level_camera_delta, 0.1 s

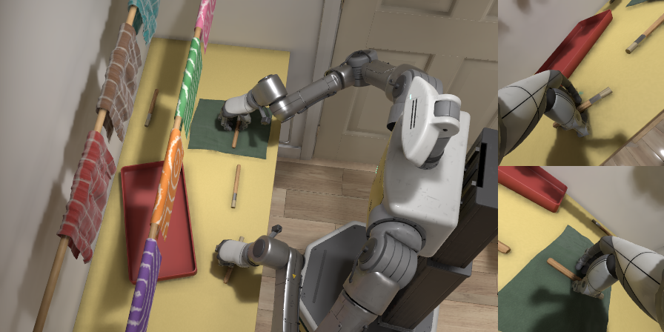R -43 1660 1037, 0 100 0, -99 0 12, 24, tips 15 30 135, 25 71 136, 6 71 135, -11 71 131. L -43 1677 586, 0 100 0, 95 0 -33, 14, tips 16 -29 122, 18 -72 123, 6 -47 81, -11 -44 72. Base. Camera 2441, 0 88 47, 100 0 0

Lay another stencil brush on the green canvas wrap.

R500495499500500500499t500500500i500500500m500499500r500500500 L500500500500500500493t501495500i500504500m500500500r500500500
